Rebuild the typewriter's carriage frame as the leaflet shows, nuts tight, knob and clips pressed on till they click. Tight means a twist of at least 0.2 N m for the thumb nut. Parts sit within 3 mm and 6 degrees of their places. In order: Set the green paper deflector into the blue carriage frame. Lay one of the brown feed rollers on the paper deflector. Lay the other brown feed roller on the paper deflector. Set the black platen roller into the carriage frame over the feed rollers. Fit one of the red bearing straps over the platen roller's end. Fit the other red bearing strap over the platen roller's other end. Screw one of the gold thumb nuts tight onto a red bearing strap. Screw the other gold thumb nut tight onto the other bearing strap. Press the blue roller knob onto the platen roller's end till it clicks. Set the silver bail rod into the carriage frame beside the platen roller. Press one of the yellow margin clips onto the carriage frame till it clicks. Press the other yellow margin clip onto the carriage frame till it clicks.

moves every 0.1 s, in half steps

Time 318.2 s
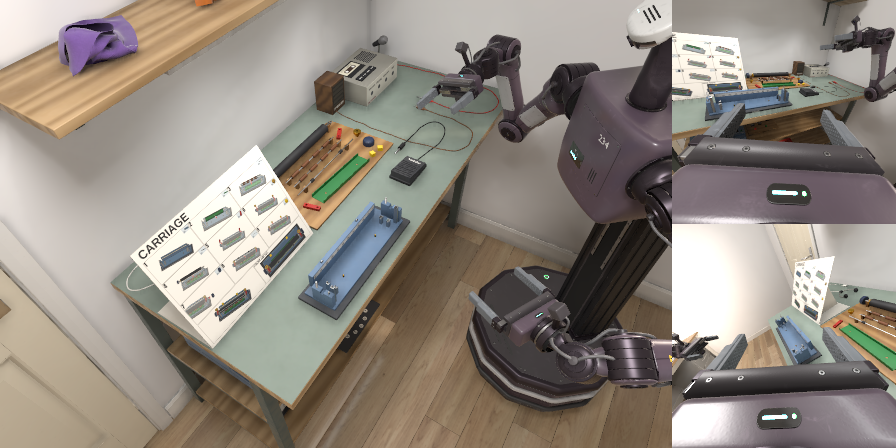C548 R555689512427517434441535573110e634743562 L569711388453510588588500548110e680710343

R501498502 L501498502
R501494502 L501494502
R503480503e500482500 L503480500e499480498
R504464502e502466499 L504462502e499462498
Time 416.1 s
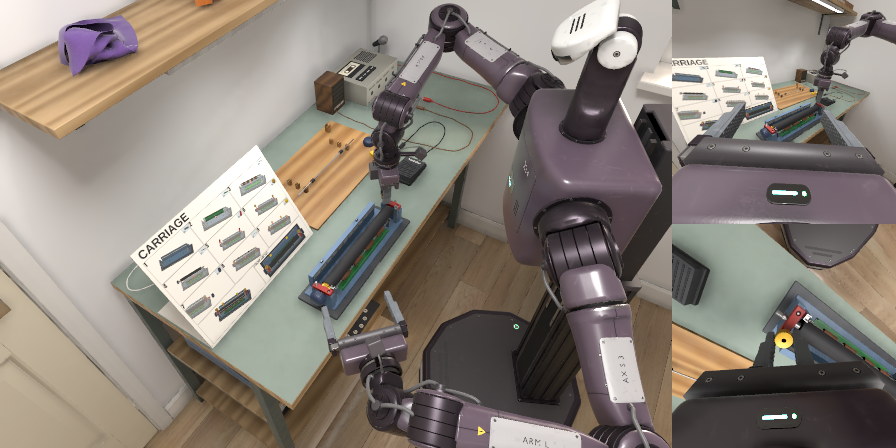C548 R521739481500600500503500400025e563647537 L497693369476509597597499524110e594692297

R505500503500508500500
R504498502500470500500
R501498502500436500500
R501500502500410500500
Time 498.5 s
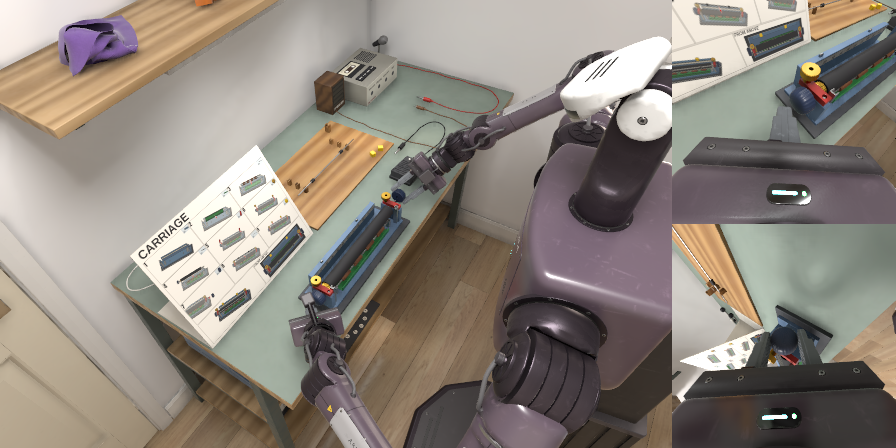C548 R530745488424563483563564457038e636649476 L469747399479557579597500526000e519705276

R500502497
R500502497
R502500499
hold
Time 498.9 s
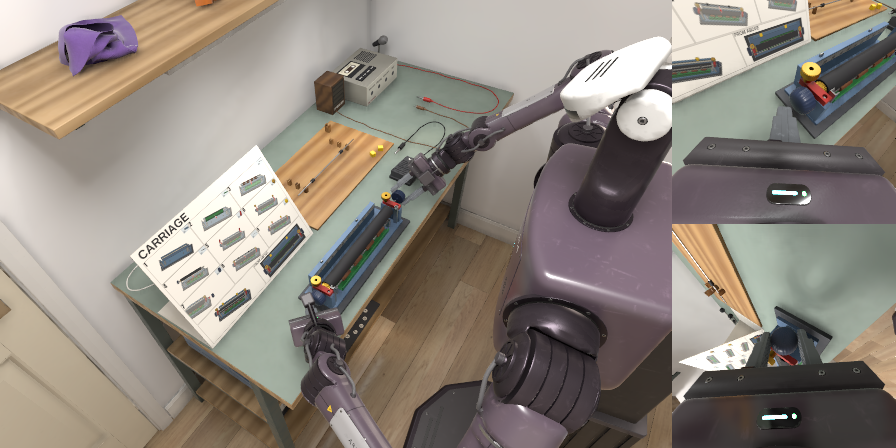C548 R530746488424563483563564457038e635649477 L469747399479557579597500526000e519705276

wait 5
L502498496
hold
L502498496
hold
hold
R500498497
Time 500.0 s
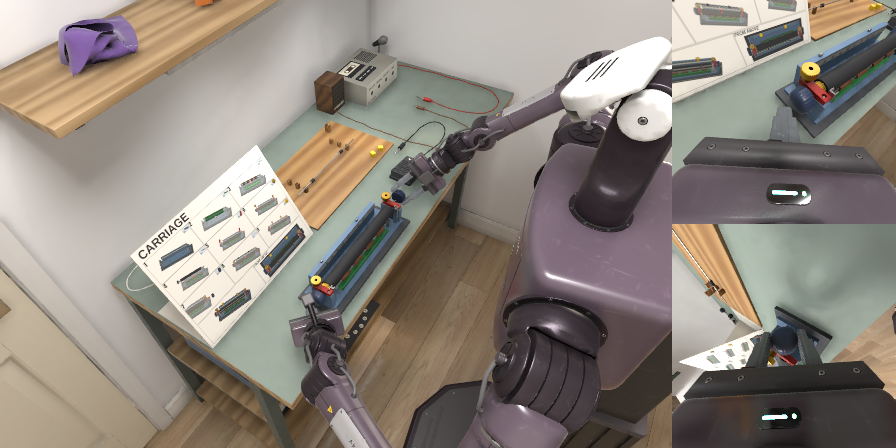C548 R530746488424563483563564457038e635649477 L470747399479557579597500526000e519705276

R499498493 L503498500
R499498490 L505498503498500501500
R499498490 L508498506
R499498490 L507500505
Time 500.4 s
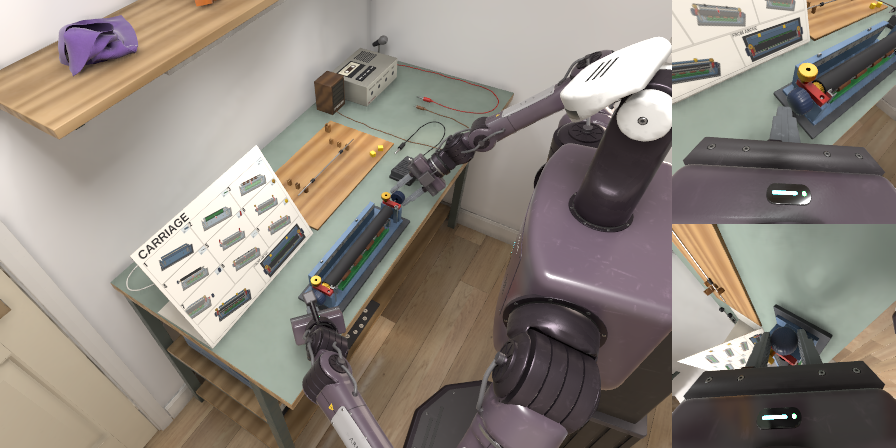C548 R530746487424563483563564457038e635649477 L470747400478558579597501526000e519705277

R497498490 L504500502
R497498490500502500500 L502500499499498498500
R497498490
R497498490
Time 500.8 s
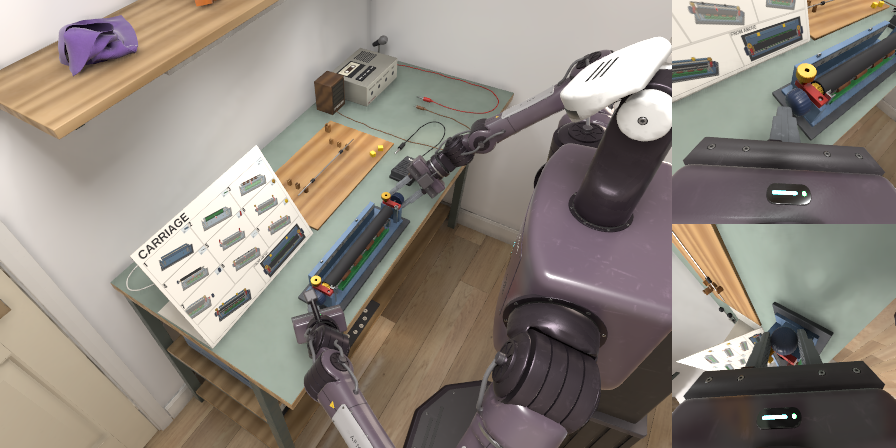C548 R529746485424563484563564456038e635649477 L471747401478558578596500527000e519706277

R495498488
R495498488
hold
hold
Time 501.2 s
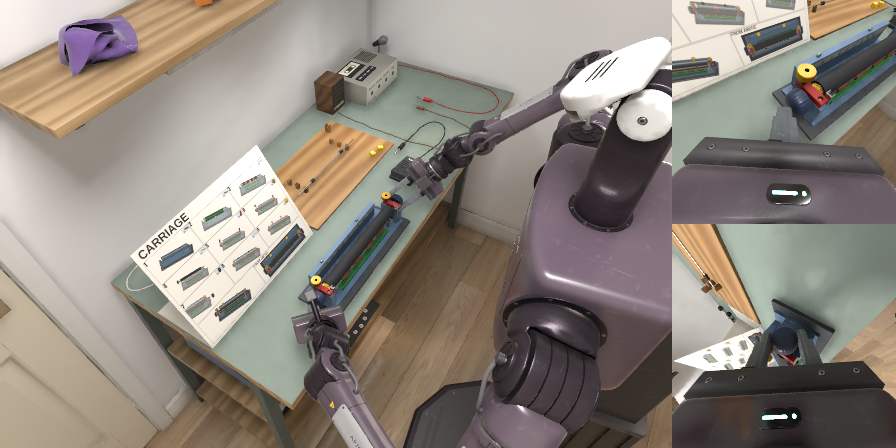C548 R528746484424563484563564456038e634649477 L471747401478558578596500527000e519706277

hold
R499498496 L503498500
R496498493 L505498503
R495496488 L507498505
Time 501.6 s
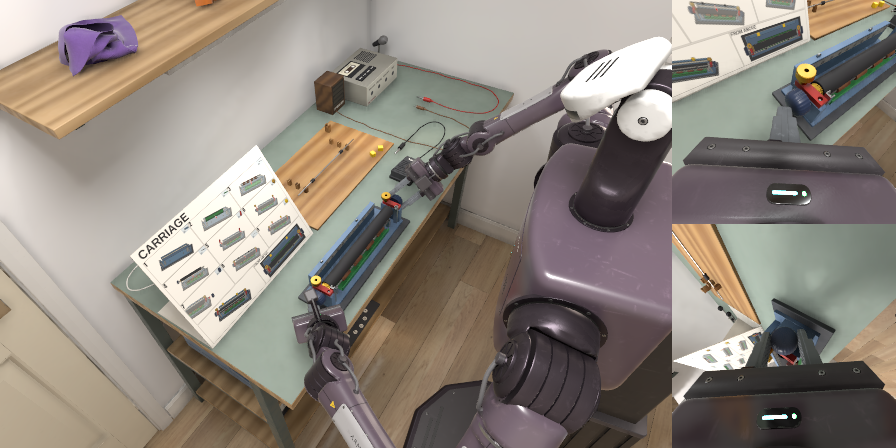C548 R528746484424563484563564456038e634649477 L471747401478558578596500527000e519706277

R493496485 L507498505
R490496482498498501500
R487496479
R485496473
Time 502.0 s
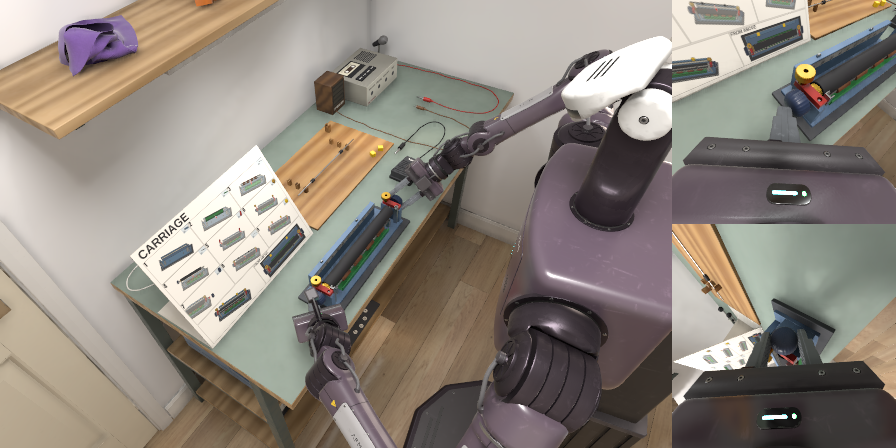C548 R528746483424564485563564456038e634649477 L471747401477559578596501528000e519706277

R484496472
R481496469
R479496466
R477496461
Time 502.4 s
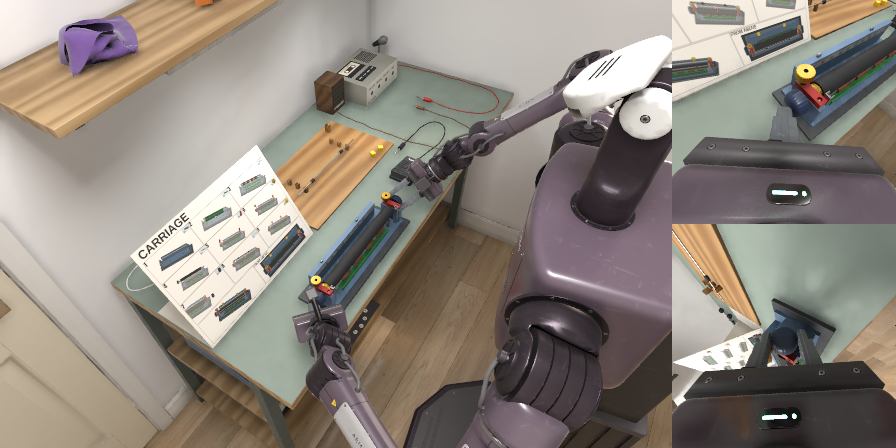C548 R527746483425564486563564456038e634649477 L471747401477559578596501528000e519706277

R475496458
R500498497500500500500 L499500496500500500500 B500500500
hold
hold
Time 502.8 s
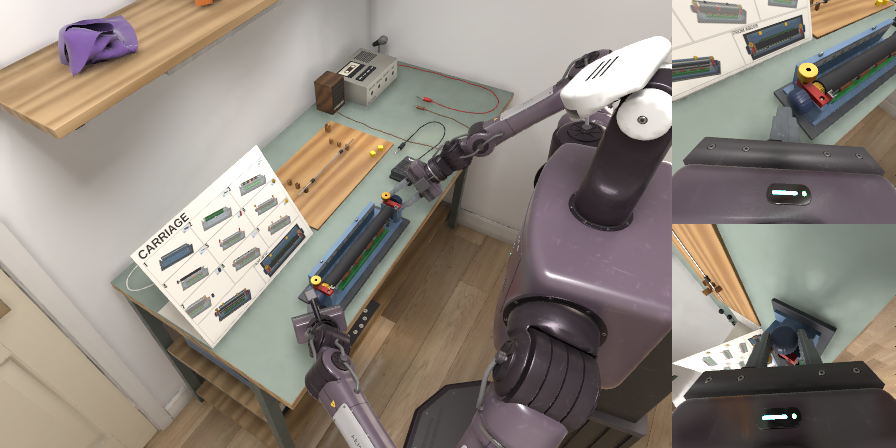C548 R527746483425565487563564456038e634649477 L470747400477559577596501528000e519706277

hold
hold
hold
R502498499500500500510
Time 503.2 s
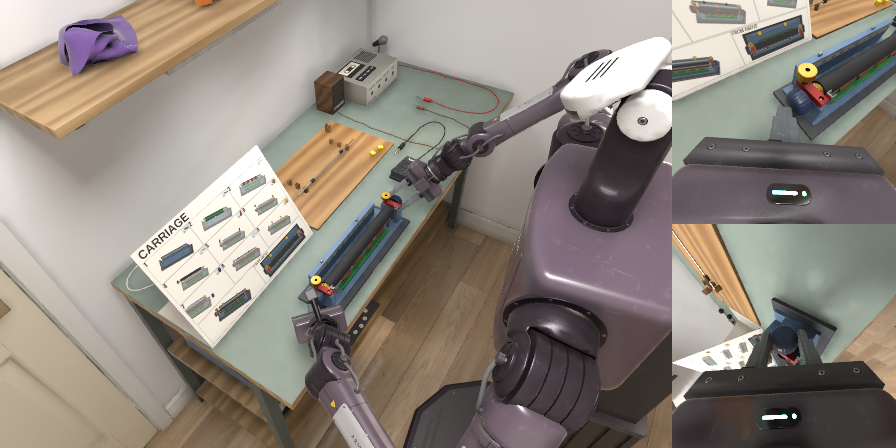C548 R527746483425565487563564456038e634649477 L471747400477559577596501528000e519706277

hold
L502498499
hold
hold
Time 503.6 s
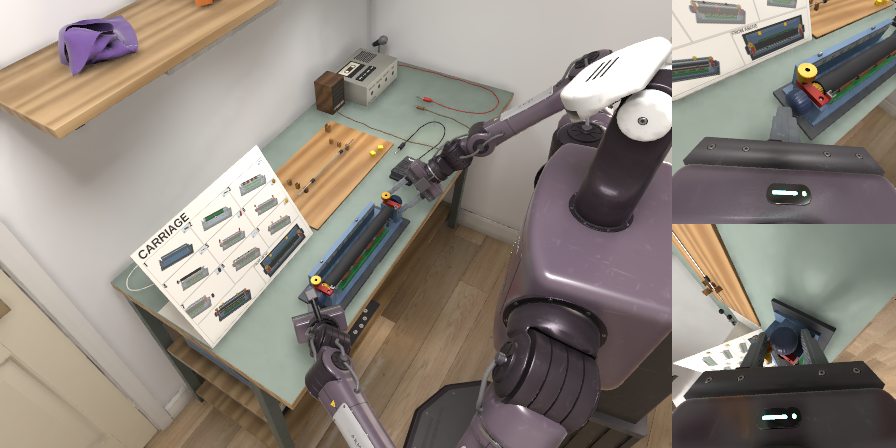C548 R527746483425565487563564455048e634649477 L471747400477559577596501528000e519706277

R500496497
R503496503 L499494496503502500500
R512498514 L495484491504504499500
R517484520 L493460485504504499500
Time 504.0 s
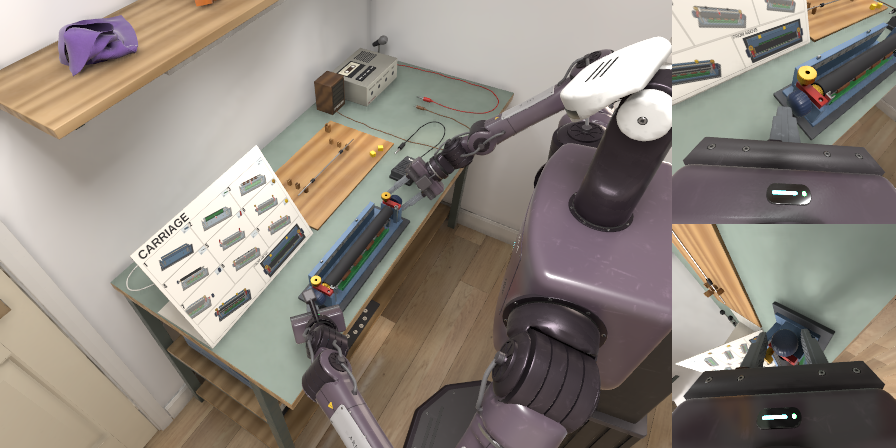C548 R529746485425565487563564455048e635649477 L470745400479558579597500526000e519705277

R518458521 L493428482506502500500
R507434520 L497412471508504501500
R490418522504502499500 L497412453511506501500
R463432534510508497500 L495422439514508501540e504462444
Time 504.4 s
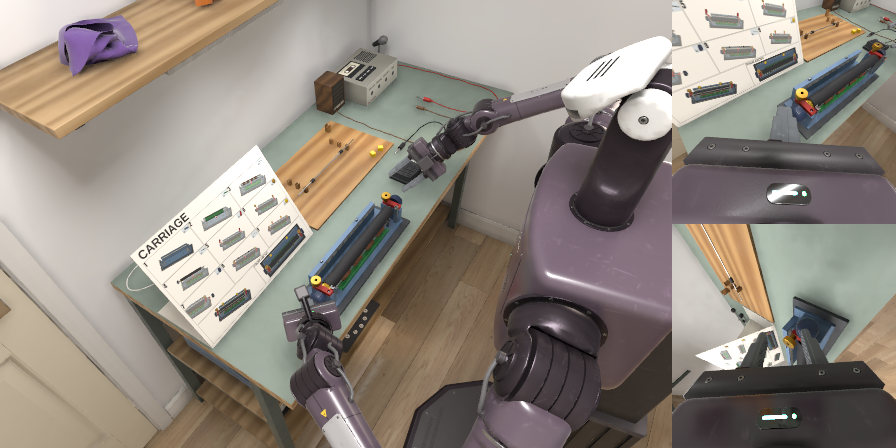C548 R529733490425565488562564456048e642648473 L469728394480553583597499524000e516698269

R436470555515514495500 L496430430517510501540e513456439
R421502568517516496500 L494434429517512501540e518448435
R419514572519518494500 L493432427517512501540e520442438
R422520572519518494471 L494432426518510503540
